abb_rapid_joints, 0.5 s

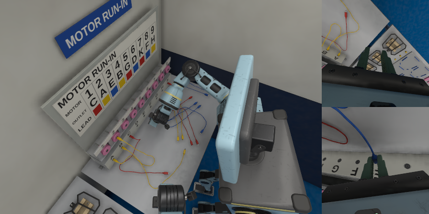R joints -56 137 50 111 55 -75 94, 522 -323 876, 38 -41 -83, 32 90 -30, 12. L joints 137 51 -83 127 -67 101 -93, 362 203 1144, 10 2 -100, -15 99 0, 30. Torso joints 444. Base. Camera 355 273 1910, 10 -56 -83, -99 -17 -1
T_ROB_R: MoveAbsJ [-55.7,137.4,50.0,110.7,55.2,-74.6,94.0], vmax, fine, tool0;
T_ROB_R: g_MoveTo 11.9;
T_ROB_L: MoveAbsJ [136.5,50.5,-83.1,126.9,-67.4,100.6,-92.7], vmax, fine, tool0;
T_ROB_L: g_MoveTo 29.9;
Set_torso [444.4];
Set_base [0.0,0.0,0.0];

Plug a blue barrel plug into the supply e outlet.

T_ROB_R: MoveAbsJ [-58.1,139.1,49.7,104.0,54.8,-70.5,91.4], vmax, fine, tool0;
T_ROB_R: g_MoveTo 0.0;
Set_base [-0.2,0.0,0.0];
